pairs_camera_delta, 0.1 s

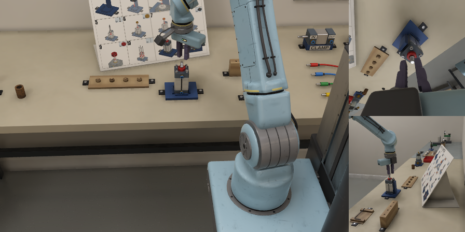R 22 -202 1381, -1 75 66, 82 38 -42, 15. Camera 901, 1 -75 -66

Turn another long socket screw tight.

position x=+7 y=+7 z=+16 rotation rx=+0.1 ry=-9.9 rz=-8.6
